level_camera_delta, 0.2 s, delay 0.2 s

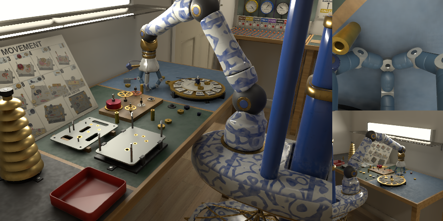R -67 489 1299, 0 100 1, 14 -1 99, 14, tips 0 -15 133, 13 7 133, -14 8 133. Base. Camera 1269, 1 41 91, 100 -2 0

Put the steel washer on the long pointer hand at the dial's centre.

R524478491500504500486t500503497i495497497m504498497 B500500500
